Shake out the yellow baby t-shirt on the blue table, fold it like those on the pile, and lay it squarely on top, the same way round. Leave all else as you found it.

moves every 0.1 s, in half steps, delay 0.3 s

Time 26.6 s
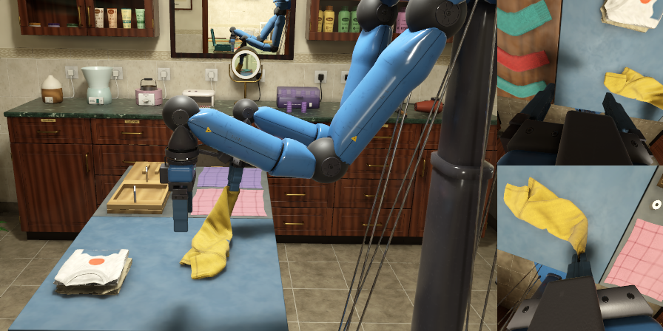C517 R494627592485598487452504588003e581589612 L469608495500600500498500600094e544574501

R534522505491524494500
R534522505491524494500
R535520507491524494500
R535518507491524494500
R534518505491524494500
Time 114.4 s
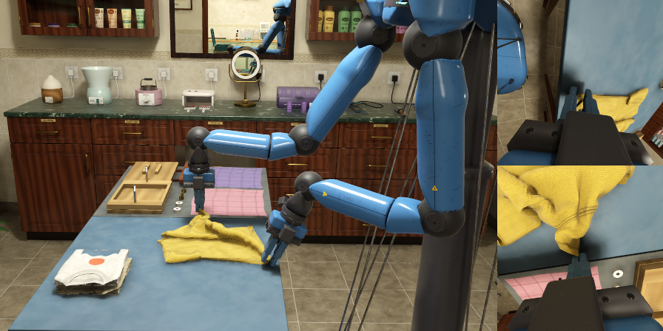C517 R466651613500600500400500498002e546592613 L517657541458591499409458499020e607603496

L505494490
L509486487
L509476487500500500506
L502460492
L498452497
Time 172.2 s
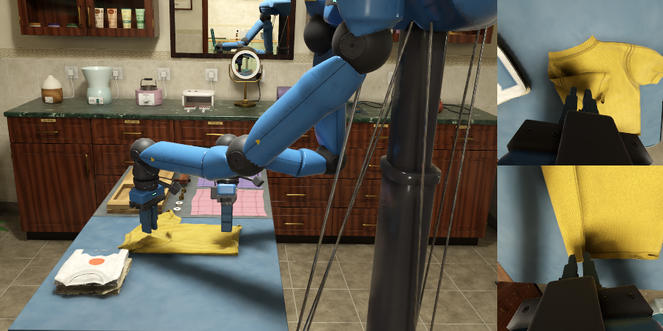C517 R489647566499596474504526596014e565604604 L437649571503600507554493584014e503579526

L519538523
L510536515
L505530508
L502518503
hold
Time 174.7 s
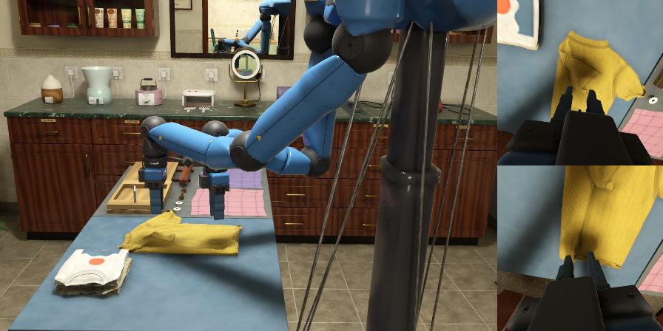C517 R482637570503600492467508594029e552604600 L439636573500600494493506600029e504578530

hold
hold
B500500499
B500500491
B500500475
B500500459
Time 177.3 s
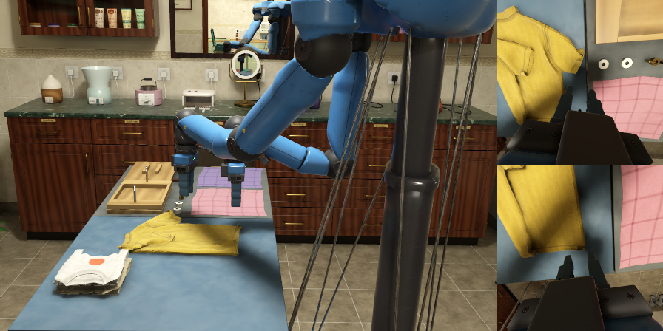C517 R495643601500600492501508600029e570610605 L455642618498600494524506597029e502582556

hold
hold
hold
hold
hold
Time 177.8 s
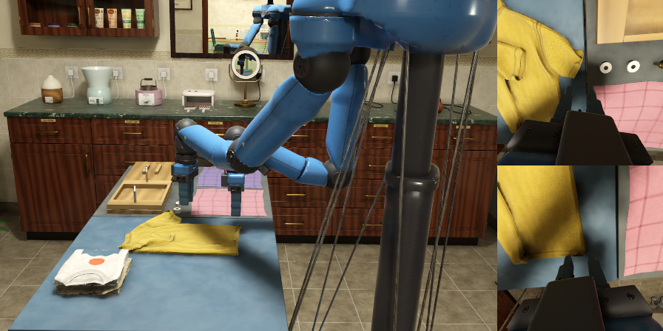C517 R495648601500600492501508600029e570616605 L454647618498600494524506597029e502588556

R494502501 L489502497500502500500
R488502503 L477502493500504500500
R482506504 L464504492500506500500
R479510504502500499500 L457508492500508500500
R480514503 L461512494500510500500
R488516503503502501500 L472516496500510500500
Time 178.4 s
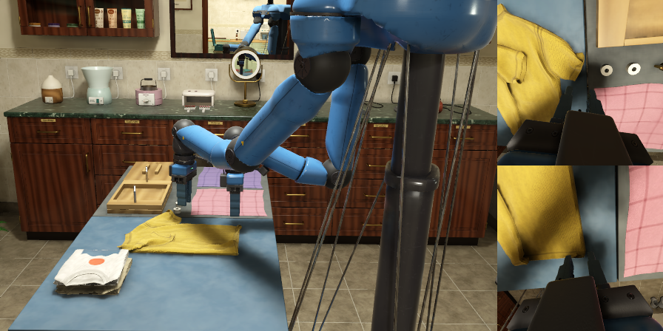C517 R493649601500600492501508600029e568615605 L451647617498600494526507596029e499586556

R494518501 L483520496498508501500
R498520501 L493522497
R500526500 L502528499500502500500
R500530500 L500534500
R500526500 L498532501
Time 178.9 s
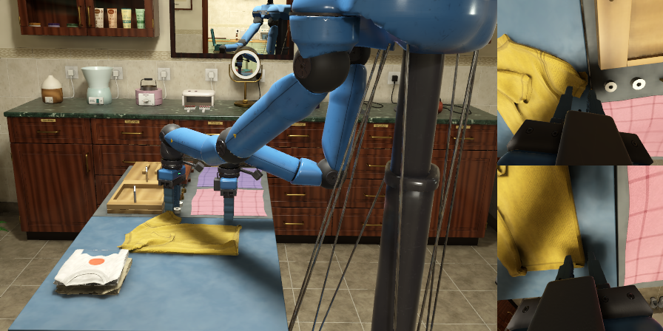C517 R489653602500600493501507600029e566615605 L443652615498600493533507594029e494581558

R500520500 L498526501
R500512500 L501514502
hold
R502500499
hold
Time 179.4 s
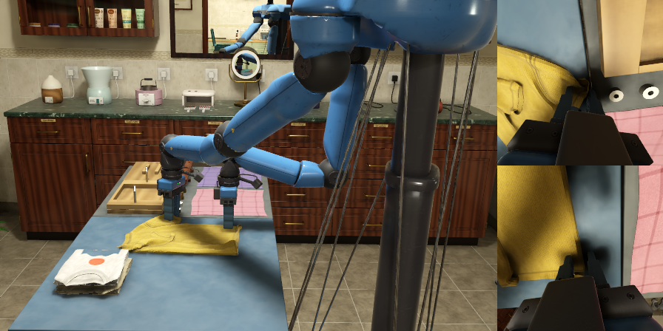C517 R489660602500600493501507600029e568615605 L443660615498600493534507594030e492578560

R500500500500500500494 L499500498500500500494
R501500497 L501500497
R500500496500500500488 L500500496500500500488
R500500496 L499500494
R500500496500500500482 L499500494500500500492
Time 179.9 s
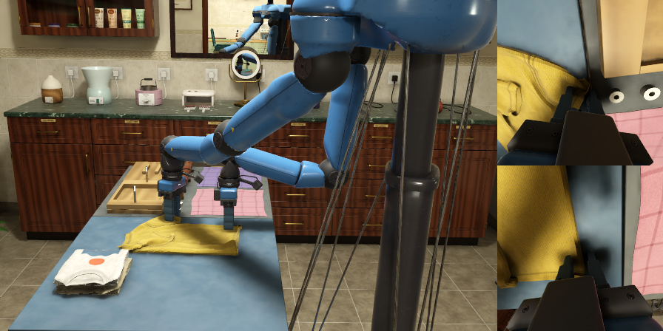C517 R489660602500600493501507600029e568615605 L443660615498600493534507594029e493578560

R501500494 L500500496
R501502494500500500495 L498502497500500500497
R500502496 L497502495
R500502496500500500495 L499500494
R499502494 L499502494
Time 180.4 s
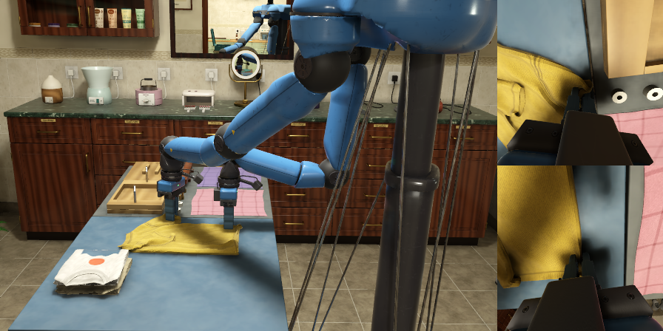C517 R489660600500600493502507600005e568615605 L443660614498600493534507594004e493580559

R500502493
L500500496
hold
hold
hold
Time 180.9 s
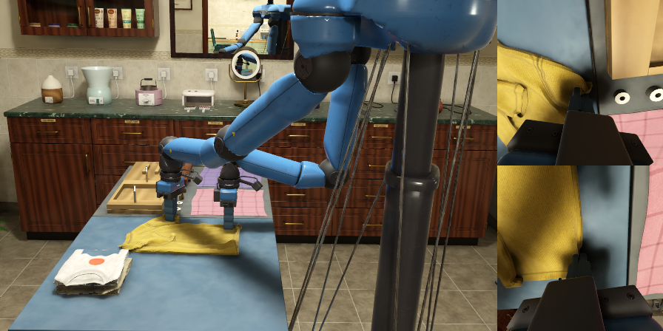C517 R489660599500600493502507600002e568615605 L442660613498600493534507594003e493581557

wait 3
R500496500 L500490500500496500500
R499492498 L499476498500492500500
R500486496 L499464491500488500500
R501480494 L500456486503486501500
R500478493502500499500 L501452478503486501500
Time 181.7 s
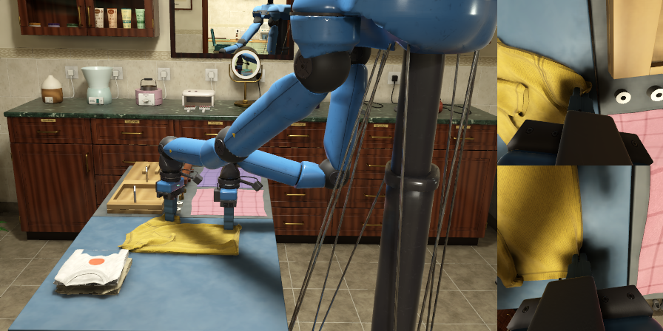C517 R489659599500600493502507600002e568615605 L442658613498600493532507595003e494582557

R500482488 L500456469502484499500
R500484486504500500500 L499462465503484498500
R499486484507500500500 L500468462506486499500
R499488484509498499500 L500472458506486499500
R500490481509500499500 L500478455506484499500
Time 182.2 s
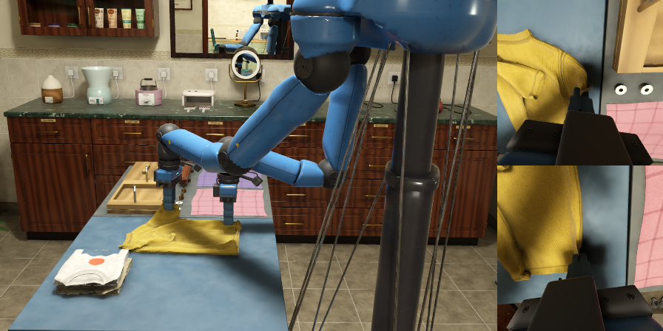C517 R489655597500600494502506600002e566615604 L442647607499600495519505598003e497590549

R500492481510500501500 L498484452506484499500
R500494481509500499500 L500488451506486499500
R500496481509500499500 L499494449507486500500
R501500478509500499500 L499502449507486500500
R499502479507500500500 L500508451509486499500
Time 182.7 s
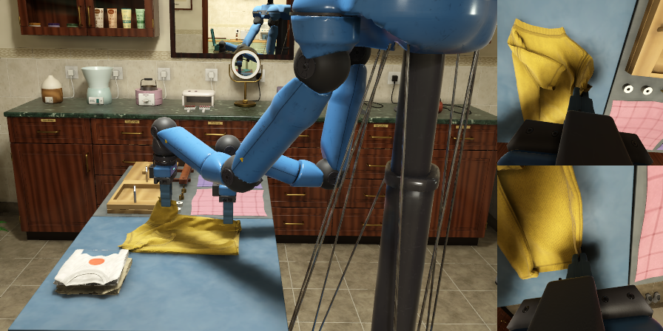C517 R489652592500600503501497600002e564615603 L442640595500600502505498600003e500598539

R500504481508500502500 L499510453509486499500
R500506481510500501500 L499516453507484500500
R500508481509500499500 L499524456507484500500
R499510484509500499500 L499532461508484502500
R500514488510500501500 L499536465508484502500
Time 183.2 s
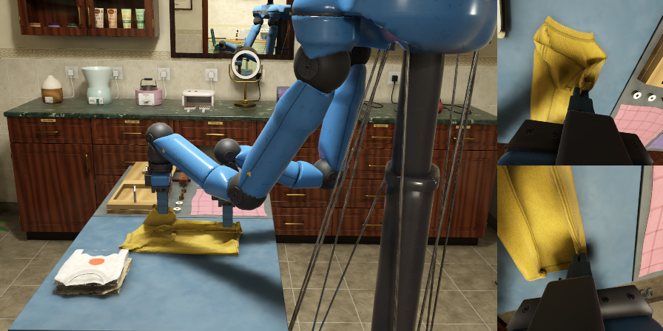C517 R489652586500599511501489599002e563615602 L442642581499600510491490599003e505605528

R500516488510500501500 L501542471508484502500
R500516493510500501500 L499542479507484503500
R500514496509500499500 L500538488507486503500
R501510497506500499500 L501528494506490501500
L501516497503494501500
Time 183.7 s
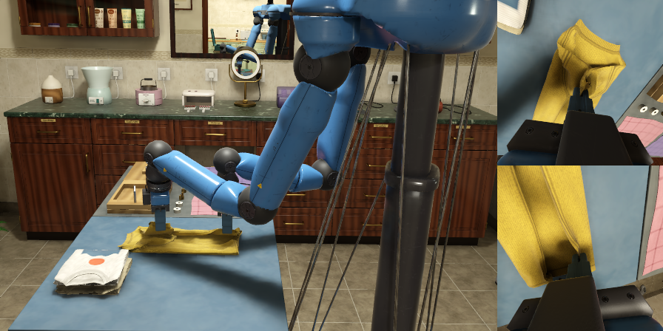C517 R489656583500598520501480598002e561615600 L442652572496598517476482595003e511610520

R500502500 L500504500
hold
hold
R500500500500500500512 L500500500500500500511
hold
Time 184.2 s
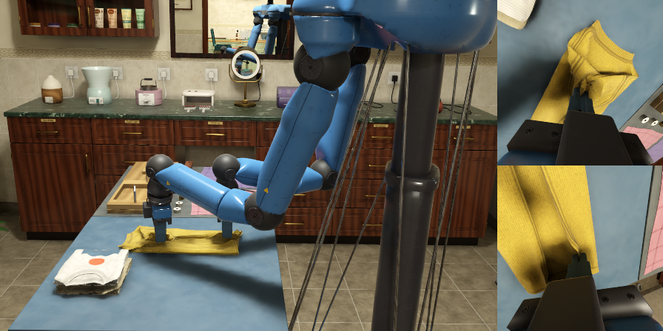C517 R489658582501597524501476597002e561614599 L442657570493598520470479593003e513610518

hold
hold
hold
hold
R500498500 L502498499
R500492496 L501492494
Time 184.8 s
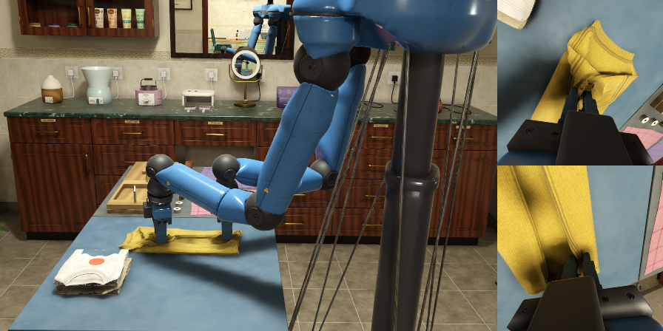C517 R489658582501597524501476597014e561614599 L442657571493598520470479593014e513610518

R500488488 L503488489
R501492483 L505492485
R502500480 L507500481
R500510486 L505512485
R500514493 L502520492
R501510497 L502514496
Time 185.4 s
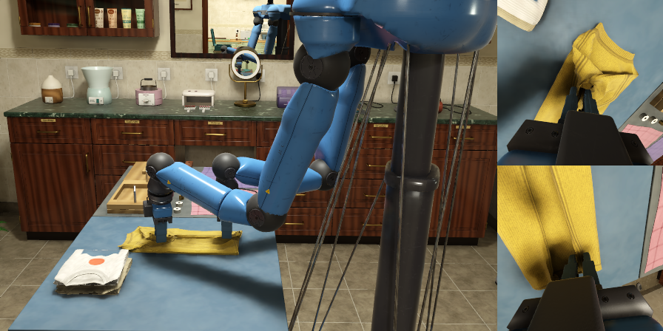C517 R489657579501597524501476597014e559614598 L443655567493598520470479593014e515611517

R499502498 L502502499
R499484498500500504500 L500482500
R499468498498500508500 L500464500
R498466497490500514500 L500456500
R498474497483500515500 L500460500
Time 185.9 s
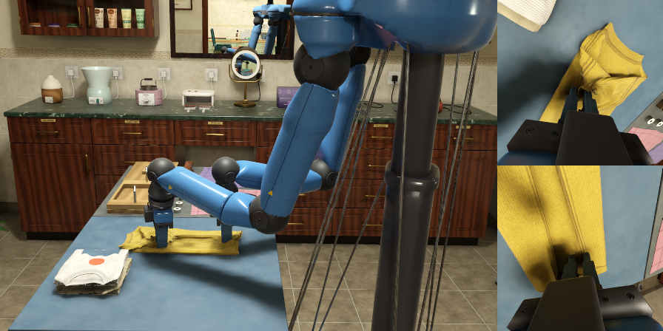C517 R489657578500597524502476597014e560614598 L443656566493598520470479593014e516612516

R499484498487500510500 L500476500
L500492500
hold
L500500500
hold
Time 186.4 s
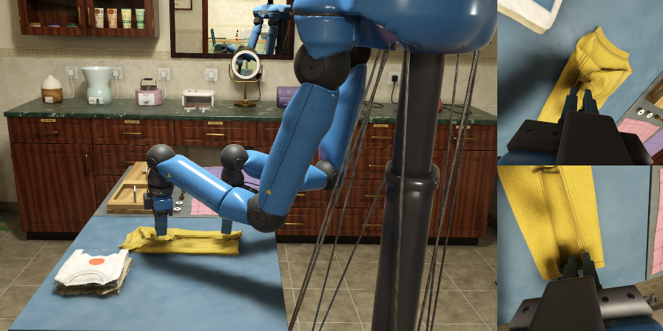C517 R488651577490598515503485599014e564615600 L443649566493598520470479593014e514611517

R500500500 L499498503
L495496510497504499500
L488494519492510498500
L480494524488514496500
L474498523485516495500
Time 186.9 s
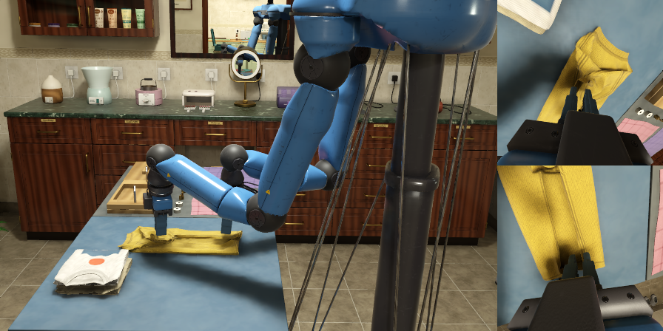C517 R488652577491598515503485599014e564615600 L442648567494598519471480594014e513611518

L474512511489512497500
L479526501
L490534487
L499534479
L505530478500500500500
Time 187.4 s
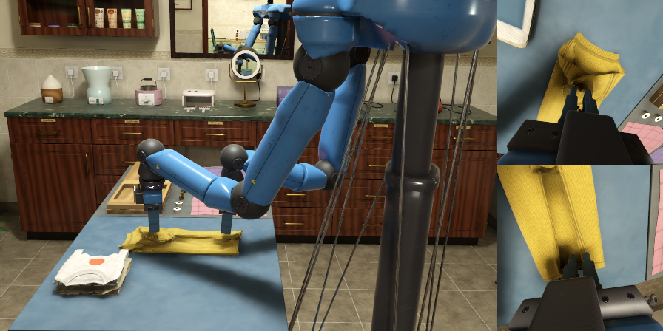C517 R488652577491598515503485599014e564615600 L436651571498599510481490598014e505606524

L506524482
L504512491
L501504497
hold
hold
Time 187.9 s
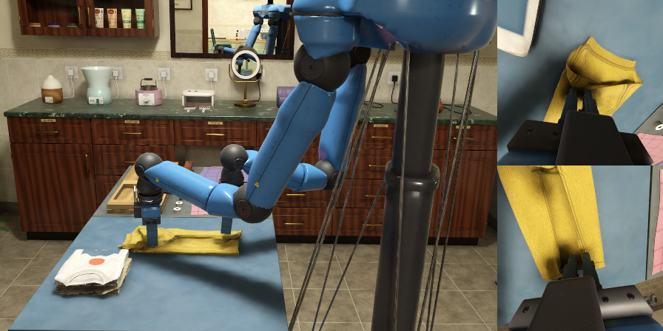C517 R488652577491598515503485599014e564615600 L437658567498599510481490598014e507608521

hold
R502496503498492501500 L502484499
R503492508498484501500 L502466499
R505488511496476500500 L502452499
R508486514496470500503 L505450497501504502500
R507490515497470502500 L508466495498516504500
R506494513498472501504 L510482494497528507503
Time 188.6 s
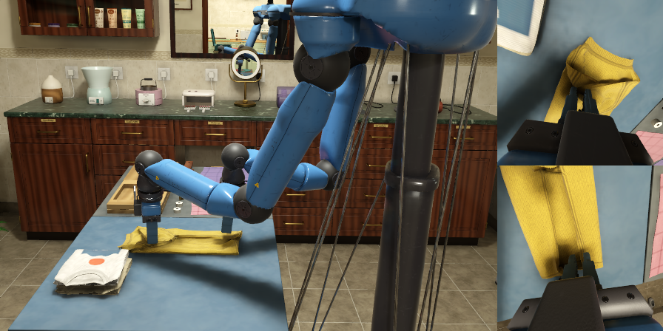C517 R488650578489598513495486599014e566615601 L437653567498599510481490598014e506607521

R506496513500474500500 L515490490495532508500
R505494511500474500500 L520492487495534508504
R506494510498474501500 L525492487495534508500
R506496510498474501500 L531494485495534508500
R504496510500474500500 L534494486495534508500
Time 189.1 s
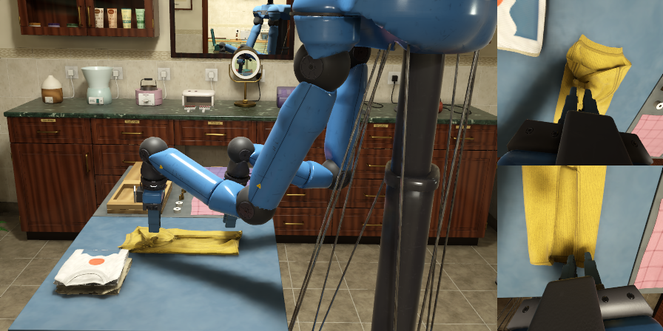C517 R490648582486599507469488594018e570615604 L440646565495599509502491600018e510609520

R504496510500474500504 L535496485496532509503
R505498508498476501500 L538496486496532509500
R504498507499476503505 L541496486495534508500
R504498507501474502500 L542496488495534508500
R506498506500474500500 L540498489497532507503
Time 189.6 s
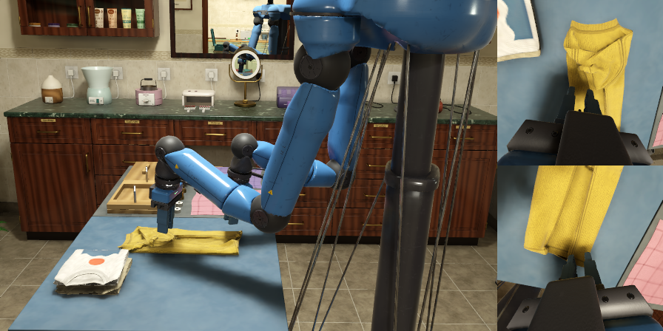C517 R491647585484599502446489584018e574616605 L449644561489599507534497594021e520613515

R505498504498474501500 L540500492497532507500
R504498502498474501503 L540500496495534508500
R506500501501474502500 L541500498494534506500
R506500501501474502500 L542500500494534506503
R506500501502472503500 L542502500493534504500
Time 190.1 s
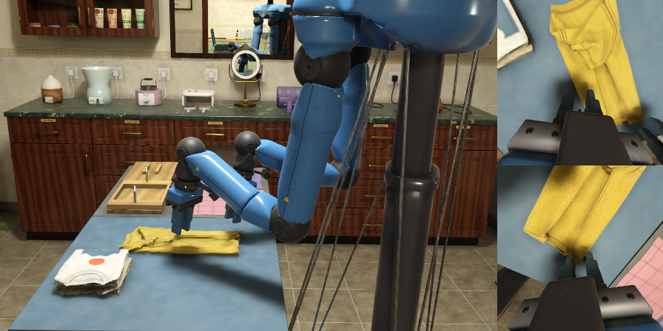C517 R493647586483598497428489568026e576616606 L460644558484598508562504579024e531615509

R504500500504472502500 L542502500493534504500
R504500500504474502500 L543502501493532504500
R504500500502474503504 L546504502493532504503
R506500501503472505500 L548506501493534504500
R507500500505472504505 L549506500495534503500
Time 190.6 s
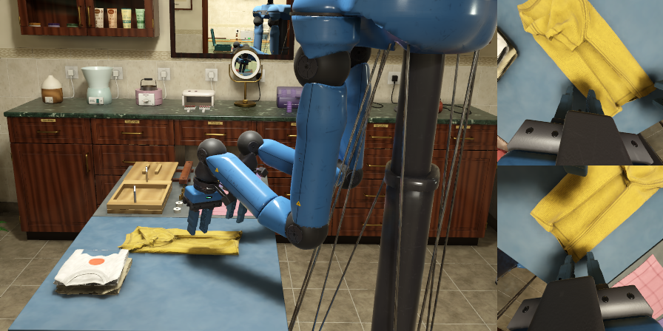C517 R494647586482598495413486547026e579615606 L472644558481598508583512554027e539616503

R507500500504474502500 L550506501495534503500
R504502500504474502507 L550508501492534503503
R504502500502472503500 L552510500492534503500
R504502500502472503500 L550508501495532503500
R504500500502478503500 L543506501495526503500
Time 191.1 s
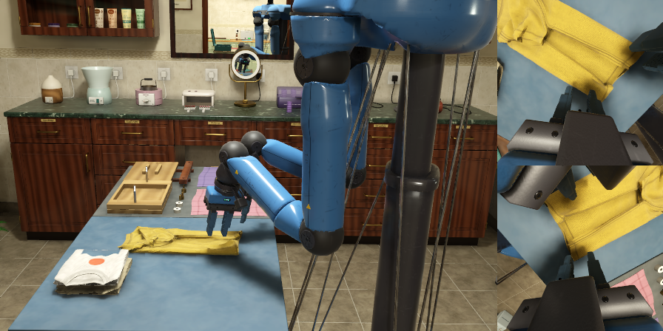C517 R495647586480598493404482522033e581615607 L485646558480598508595518524033e545615495

R504500500503486501500 L531506500497518502500
L514502500498510501500
R500500500500498500500 L504500500
L500500500
hold
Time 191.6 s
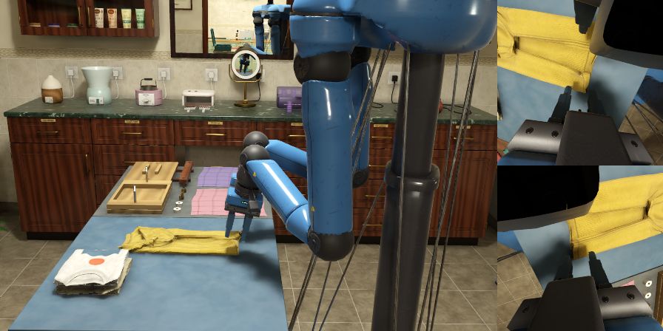C517 R497648586480598491402480503033e583615607 L496648558479597508598521500033e548614488

R500500500
R500506500501500497500 L499506503501500497500
R500512500501500494500 L498512504499500494500
R502518499503502493500 L498518504497500492500
R502524499502504492500 L499524506499502491500
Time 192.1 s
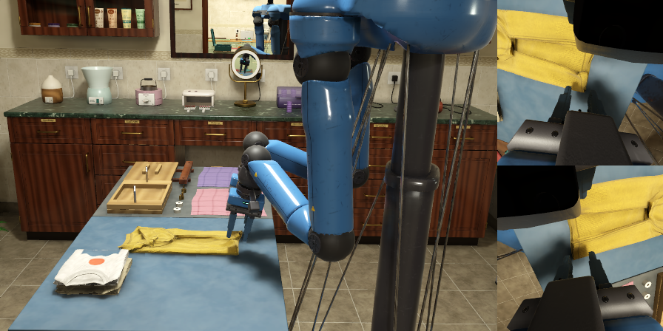C517 R497648586480598491402481502033e583615607 L496648559480598508598520499033e548614489

R502526499500502493500 L499526503500502493500
R502526499 L500526500
R502526499 L500526500499500498500
R501526502 L502526499
R501520502 L500520500
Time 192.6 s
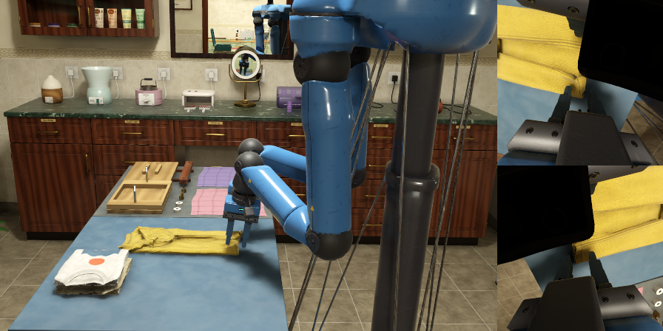C517 R497655586486599492401486503033e581615606 L496655559486599507599514498033e547614490

R500514500 L500514500
R499508498 L500508500
hold
hold
R497502499500500500495 L498502501500500500495
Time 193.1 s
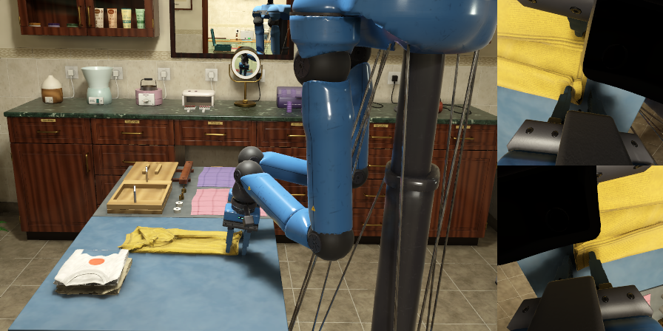C517 R497659586486599493401486503033e582615607 L496659559487599507599514498033e548614490

R496502500500500500489 L496502500500500500489
R493500500 L494500501
R491500501500500500483 L493500500500500500483
R493502500 L491500501
R494500499500500500493 L494500501501500502493
R496500500 L496500500
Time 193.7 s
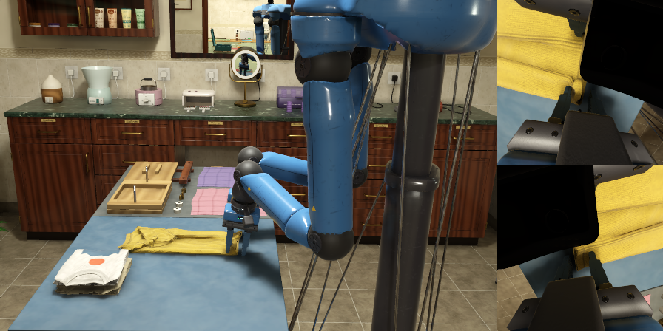C517 R496659586486599493401486503021e581615606 L495659559487599507599514498022e547614491

R496500500500500500497 L497500499500500500497
R496500500 L494500499
R496502500 L493500500
R494502501 L494500501
R494502501500500500495 L496500500
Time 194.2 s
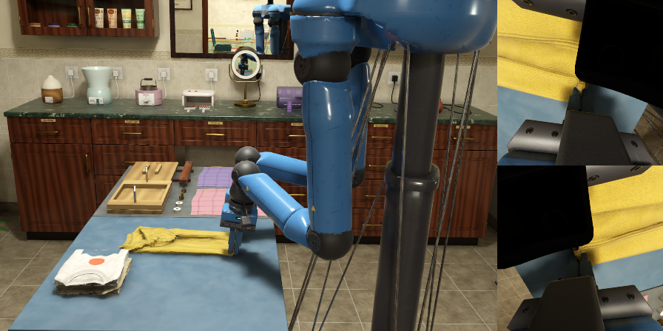C517 R495659586486599493401486503006e580615606 L494659559486599507599514498006e547614491

hold
hold
hold
hold
hold
hold
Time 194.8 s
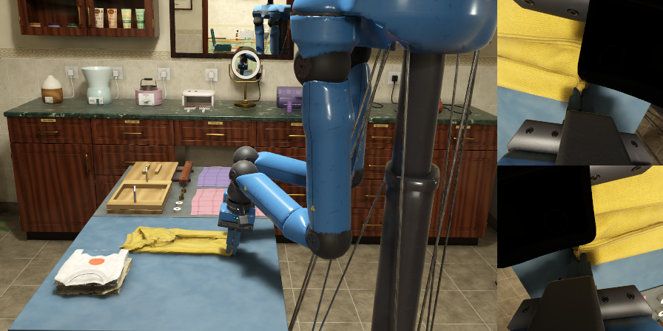C517 R494659586486599493401487503004e579615606 L492659559486599507599514498006e547615492

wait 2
R497486499500502504500 L497486499499500503500
R496470500501502509500 L496470500498500508500
R493452500500500512500 L491452501499500513500
R486440500500500514500 L487440501499500517500
R477436500499500517500 L477436500499500517500
R468438501499500517500 L468438501501500516500
R458442500500500514500 L458442500500500514500
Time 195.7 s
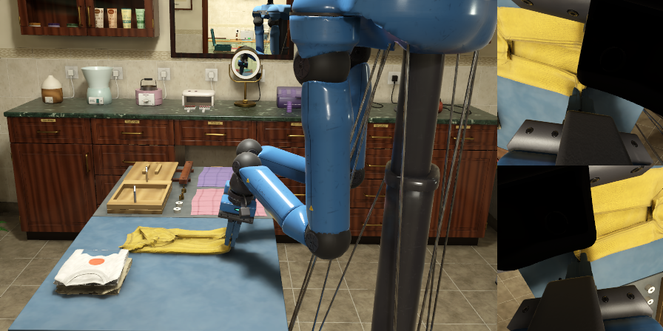C517 R492650586478597493403478504004e580615606 L490650559477597506597523498005e546615492

R453448501500502512500 L453448501499498510500
R449454501501502509500 L449456501498498508500
R444460502501500509500 L446460501498500508500
R439466500501500509500 L442466501500500507500
R437470502500500507500 L439470500500500507500
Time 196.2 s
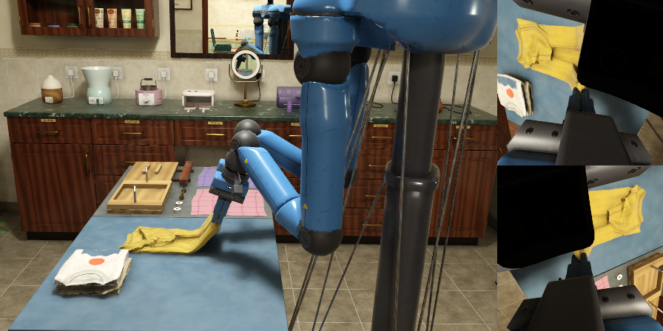C517 R480634586466594493406466505004e570616604 L479635560466594506594534498005e542615499

R436476500 L436476500
R434482501 L434484501
R434490501500500500500 L434490501500498500500
R434496501501500497500 L434494501501498497500
R436500503501500494500 L436500503501500494500
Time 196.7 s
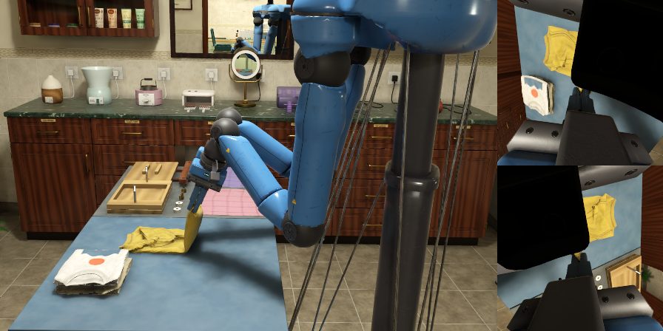C517 R463627586462592493408462504004e553613602 L462627560462592505593538498005e533615509

R436504503500498493500 L437506502500500493500
R436510500500498493500 L437510502500500493500
R439516500499500491500 L439516500501500490500
R442522501501500490500 L442522501501500490500
R443528500501500490500 L443528500501500490500
